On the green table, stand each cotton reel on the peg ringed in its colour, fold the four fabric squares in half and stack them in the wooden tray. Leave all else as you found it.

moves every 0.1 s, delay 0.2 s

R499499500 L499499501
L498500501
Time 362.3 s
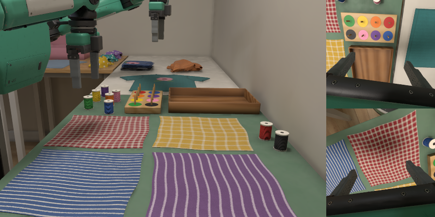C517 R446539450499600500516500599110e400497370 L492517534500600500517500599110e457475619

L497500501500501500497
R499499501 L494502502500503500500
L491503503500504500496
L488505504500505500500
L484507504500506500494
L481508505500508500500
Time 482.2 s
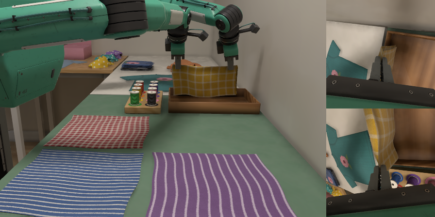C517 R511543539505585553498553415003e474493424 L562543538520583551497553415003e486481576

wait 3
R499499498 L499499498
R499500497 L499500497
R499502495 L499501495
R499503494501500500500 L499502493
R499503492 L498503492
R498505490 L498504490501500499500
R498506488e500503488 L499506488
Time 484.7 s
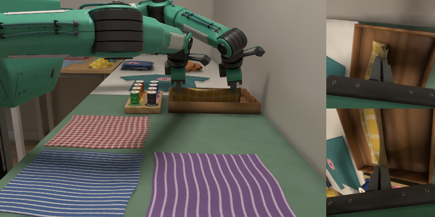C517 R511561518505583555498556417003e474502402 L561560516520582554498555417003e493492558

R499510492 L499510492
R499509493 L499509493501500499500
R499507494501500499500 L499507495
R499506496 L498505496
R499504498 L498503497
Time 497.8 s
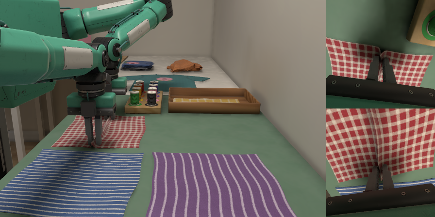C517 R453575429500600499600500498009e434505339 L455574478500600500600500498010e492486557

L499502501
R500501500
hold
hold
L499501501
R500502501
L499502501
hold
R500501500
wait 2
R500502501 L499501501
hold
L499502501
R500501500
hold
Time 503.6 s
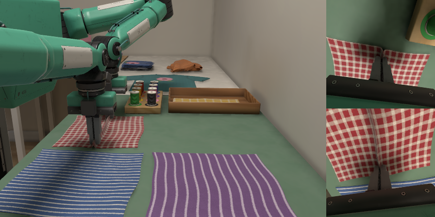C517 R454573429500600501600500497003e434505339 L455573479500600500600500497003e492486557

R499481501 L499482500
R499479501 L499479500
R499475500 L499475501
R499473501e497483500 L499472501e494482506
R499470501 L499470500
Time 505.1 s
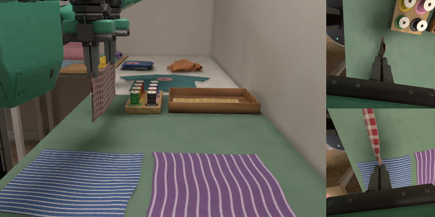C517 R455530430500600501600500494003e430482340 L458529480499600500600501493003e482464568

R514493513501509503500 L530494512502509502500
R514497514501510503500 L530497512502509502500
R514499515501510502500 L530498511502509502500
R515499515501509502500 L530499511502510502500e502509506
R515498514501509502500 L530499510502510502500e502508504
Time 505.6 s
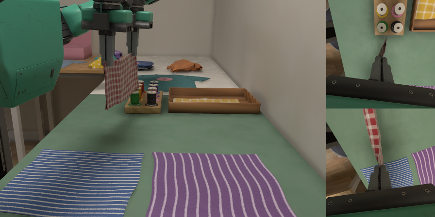C517 R464525437494600503597506477003e437478347 L475525485494600504597506477003e482469576

R515499514501509502500 L530499510502509502500e502508502
R515499515501509502500 L530499510502509502500e503508500
R515498516501510502500 L531499510502509501500e503506499
R514499516502509502500 L530499509502510501500
R514499516502509502500 L529499509503510502500
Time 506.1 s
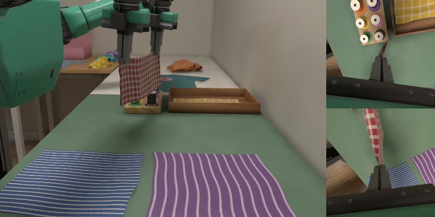C517 R473525445490599505591511460003e445477355 L492524490491599509591512460003e483474578

R515499516502510502500 L529499509503509501500
R515499517502509502500 L529499509503509501500
R515499518502509502500 L528499510503510501500e501495492
R514499520502509502500e511498517 L527499511503510501500e499488492
R513499521502509502500e511498518 L526498512503509501500e500493493
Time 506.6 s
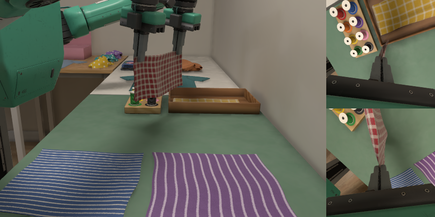C517 R482525454487599511582517445003e451477362 L510524495489598516581518445003e485477575

R513499522502509502500e511500518 L525500512503509501500e502497492
R513500523503509502500 L525501513503509501500e500493491
R512500524503509502500 L524500514503509501500e500494492
R511501525503509502500 L522499514503509501500e502499493
R511501526503509502500 L521500515504509501500e501497493
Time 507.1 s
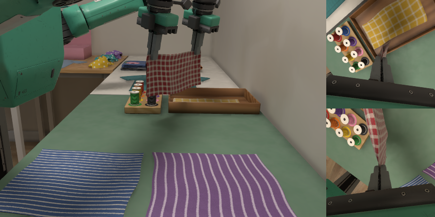C517 R490525466485597517570523432003e457476372 L525525502489597523570524432003e485472571

R511501527503508502500 L520501516504509500500e499493492
R510501527503508502500 L519501517503509500500e500496494
R509501528503508501500 L519501517504508500500
R510501528503508501500 L518501517504508500500
R510502527503508502500 L518501517504509501500
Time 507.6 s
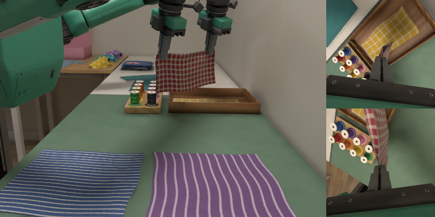C517 R497526481485596525557529423003e463477383 L537525511492595531556530423003e485469569

R510501528503509501500 L518501517504509500500
R510501528503509501500 L517501516504509500500
R510501529504508501500 L517501516504509500500
R510501529504508501500 L517501516504509500500e502502495
R509501529504509501500 L516501515504509500500e501501496
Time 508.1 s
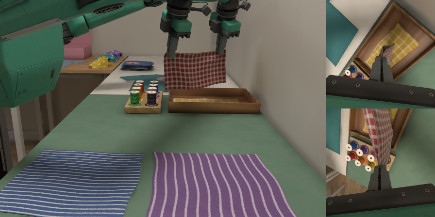C517 R503527497486594532543535417003e468479395 L548527520497592538542536417003e486471568

R507501529503510501500 L514501514504510499500
R506501530503511501500 L512502514504511499500
R505502531504511500500 L510501514504511500500
R503502531504511500500 L508501512503511500500
R502501531504512500500 L507501511503512500500
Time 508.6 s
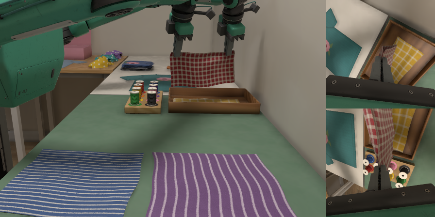C517 R509529514491591540526541413003e471480408 L556528528505589545526542413003e486472568

R502501532503512500500 L506501512504513500500
R501502532503512500500 L505502512504512499500
R501504529504511500500 L503504510503511499500
R502508525504510500500 L503507508503510500500
R502513518503507500500 L502512505503507500500
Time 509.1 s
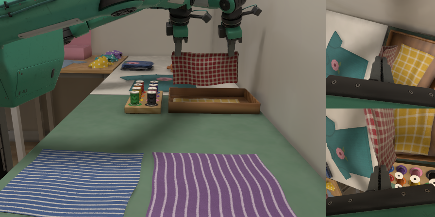C517 R511531534501588548504547412003e472480423 L561530536517586548504548413003e484473574

R501515510503504500500 L501516503503504500500
R499516504 L500516501502502500500
R499514500502501499500 L499514500501501499500
R498511499 L498511500501500499500
R499508499501500500500 L498508500501500500500
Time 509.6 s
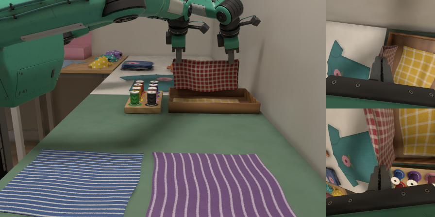C517 R512539540505586551497551414003e472484426 L562538538520584550497552415003e485476575

R499506500 L499505499
R499503499 L499503499
R498501499 L499500499
hold
hold
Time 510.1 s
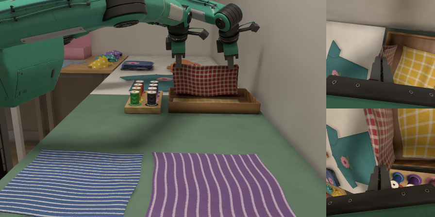C517 R512542540505585552497552415003e473486426 L562542538520583551497553415003e486478575

hold
hold
hold
R498498498 L499498498
hold
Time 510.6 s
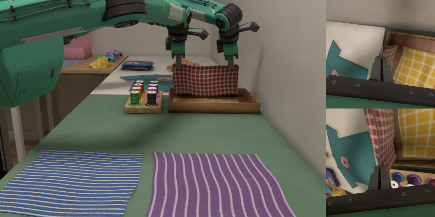C517 R512543540505585552497552415003e473486425 L562542538520584551497553415003e486478575

hold
R499499499 L498499499
hold
hold
hold
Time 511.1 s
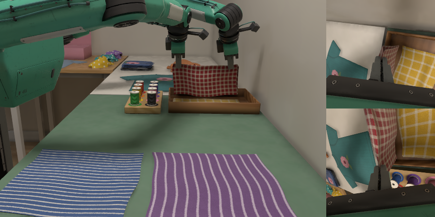C517 R512543539505585552497552415003e473486425 L562542537520584551497553415003e486478575

hold
hold
hold
hold
hold
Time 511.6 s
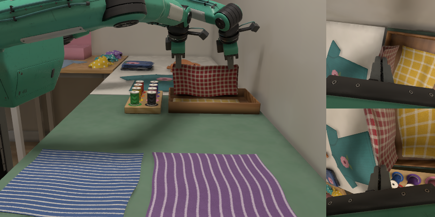C517 R512543539505585552497552415003e473486425 L562542537520584551497553415003e486478575

hold
hold
hold
hold
hold
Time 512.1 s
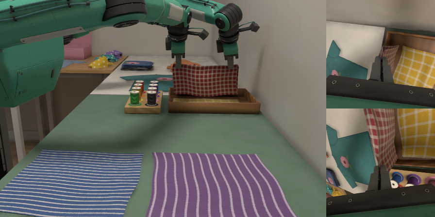C517 R512543539505585552497552415003e473486425 L562542537520584551497553415003e486478575

hold
hold
hold
hold
hold
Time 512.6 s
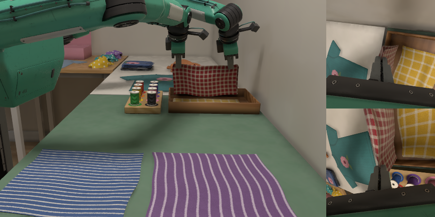C517 R512543539505585552497552415003e473486425 L562542537520584551497553415003e486478575

hold
R498500498 L499499498501500500500
R498500497 L499500497
R499501495501500500500 L499501495
R499503493 L499503493
R499505490 L499504490
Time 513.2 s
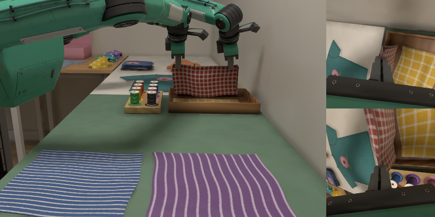C517 R512543539505585552497552415003e473486425 L562542537520583552497553415003e486478574

R499506488501500500500 L499505489501500500500
R499506487 L499507487
R499507486e500502488 L499508486
R498509486501500500500 L498508486501500499500
R498509486 L498509486
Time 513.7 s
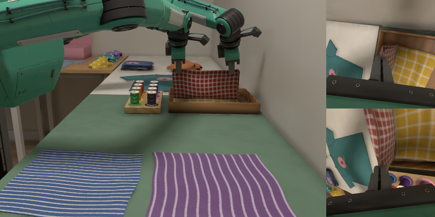C517 R512547533505584553497554416003e473488419 L562546531520583552497554416003e488480570

R499509485 L499510485
R499510486 L499509486
R499510486 L499510487501500500500
R498511487501500500500 L499510487e505505483
R499511486 L499511487
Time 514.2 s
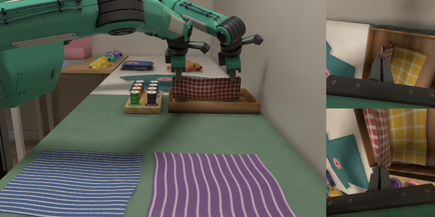C517 R511553526505584554497554416003e473490411 L561552524521582553498555416003e490483564

R499511487 L499510487
R499511488 L498511488
R499512489 L499512488501501500500
R499512489501500500500 L499512489
R499512489 L499512490
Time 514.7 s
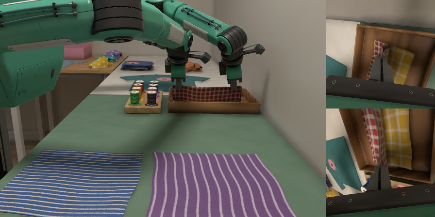C517 R511559519505583555497555417003e473493405 L561559517520582554497556417003e492486557

R498512490 L499511490
R499510492 L498509492501500500500
R499508494501500499500 L498508494
R499506495 L499506495
R499504496 L499503497
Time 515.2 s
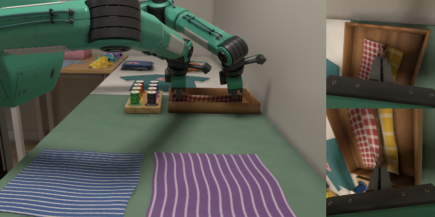C517 R511566514505583556497556417003e473497400 L561565512520581555497557418003e494491552

L499501498
R498500499
hold
L499499500
hold
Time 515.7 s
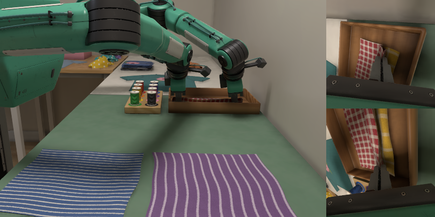C517 R511568512505582556498556418003e473499398 L561567510520581555497557418003e494493550

hold
hold
R499499500500500500515 L499499500501500500515
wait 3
R499499499 L499498499
R499498497 L499497497
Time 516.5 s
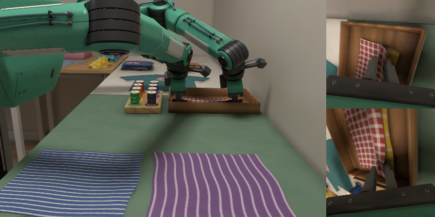C517 R511568513505582556498556417018e473499399 L561567511520580556497558418018e494493550

R499497496 L499497496
R499496495501500500503 L499497495500500499503
R499496494 L499496494
R499495493500500500500 L498494493500500500500
R498494493 L498493493
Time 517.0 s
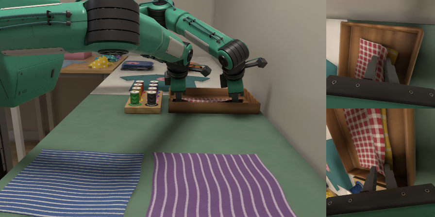C517 R511567511505582557498557418021e472498397 L561567509521580556497558418020e494493548

R498492493 L499491493
R499489493 L499489493
R499485493 L499486493
R499482493 L499482493e499493491
R499480492 L498480492e498490491
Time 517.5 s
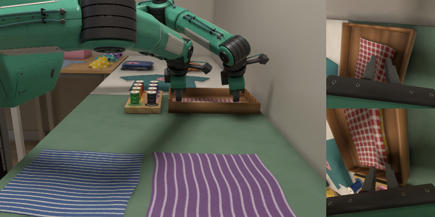C517 R511564507505582557497557418021e471497393 L561563505521580556497558418021e494491546

R498484494 L498484494
L499492497
R499498500
hold
hold
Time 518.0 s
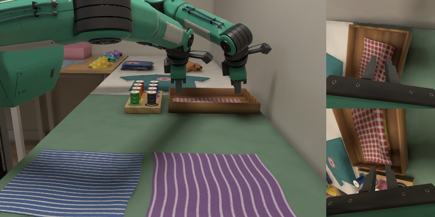C517 R511556504505582557497557418021e470493390 L561555502521580556497558418021e494487543

hold
hold
L499499501
hold
L498499501
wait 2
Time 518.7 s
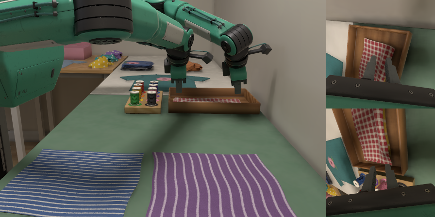C517 R511556504505582557497557418021e470493390 L561555502521580556497558418021e494487543

R499498499 L499497499
R499496497 L499495497
R498492495 L498492495
R496489492500500500503 L496490493500500500503
R495487488500499500500 L495487490499499500500
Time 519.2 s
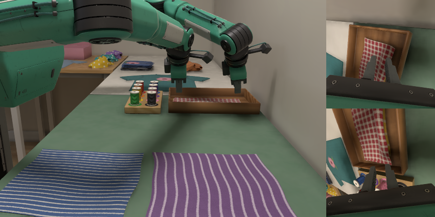C517 R511555504505582557497557418021e469492389 L561555502521580556497558418021e493487543

R495486484499498500500 L495485487499498500500
R496489477498495500500 L495488485498495500500
R495493471497492500504 L495492485497491501504
R495496465495489500500 L494496484496488501500
R495498462494487500500 L493498483495486500500
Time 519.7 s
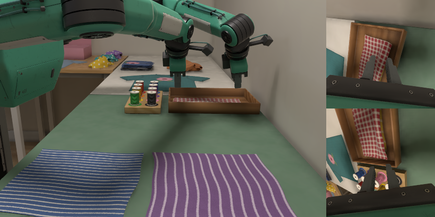C517 R509549496503583556501556417024e466490382 L559549496518581555500556417024e493485539

R495499460495486499500 L491499484494486500500
R496499459495486499504 L491500484494486500504
R497499459494486499500 L491499483494485500500e499506482
R498500460494486499500 L490499482494485500500
R498499460494486498500e491498486 L489499482494486499500
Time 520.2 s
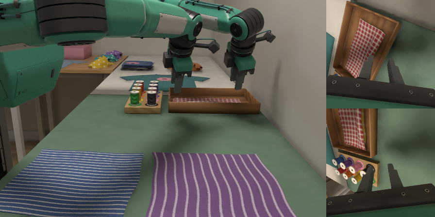C517 R506548474492588547522548415032e461492370 L555548487503587550522548415032e493489531

R499499460494486498504e491497487 L489499483494486499504
R499499461494486498500e492497489 L488499483494485499500
R500500461495486498500 L487500481495486498500
R502500461495486497500 L488500480495486498500
R503500461495487497504 L488500480494486498504
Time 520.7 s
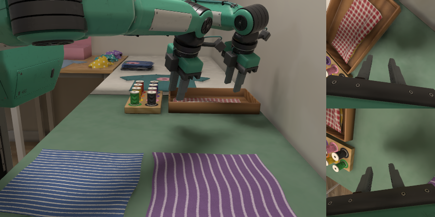C517 R506548452484593534546537420036e455491362 L549548477492592539546538420036e492490526

R503500461495487497500 L488500479495486498500
R504501462496487497500 L488501479495487498500
R505502461496487496500 L489502477495487497500e499503490
R506502462496487496503 L489503477496487497503e498502489
R506502462496488496500 L489502476496487497500e498503488
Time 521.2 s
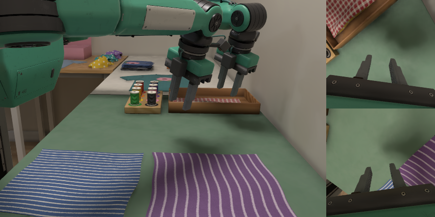C517 R508549429482596522567528432040e449491354 L543548464487595527567529432040e492492524

R506503463497488497500 L489503476495487497500
R507503464497488497500 L489503476496487497500
R508502464497488496504 L488502475496488497504
R508502464497487495500e493500493 L488502473496488497500
R508502465497487496500e492500493 L488502474497487497500
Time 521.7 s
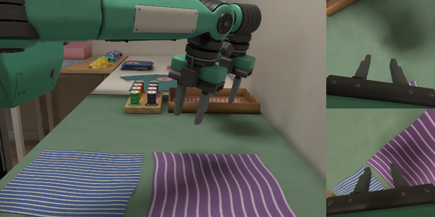C517 R512551406485598511585519451047e442493347 L537551449487598515585519451047e491493518

R508502466497487496500e492502493 L488503473497487496500
R508503465498488495503e493504493 L487503473496488496503
R508502466498488495500e493505493 L487502473496488496500
R509502467498488495500e494505494 L487502472497487496500
R509503468499488496500e494504495 L488503471498487495500
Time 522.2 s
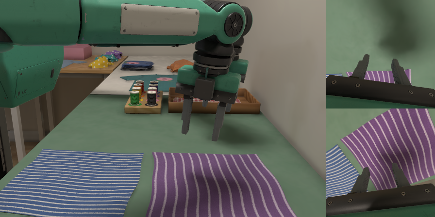C517 R516553387491599504595510471050e438493343 L531552435491599507595511470050e490494513

R508504468499488496503 L488504471498488495503
R507509470499489496500 L489508472498490496500e491505477
R506515473499491496500 L490515474498491497500e491510475
R504520479499494497500 L493521480499494498500e491514478
R502523485 L496524486499497499500
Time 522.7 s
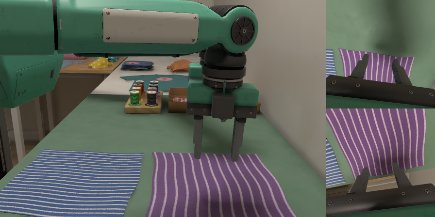C517 R521556369498600501600502493053e433495339 L524555418498600501600502493053e486494503

R500522491 L498522490
R499519494 L499520494
R499515495 L499515496
R499511496 L499511497
R499507498 L499507498
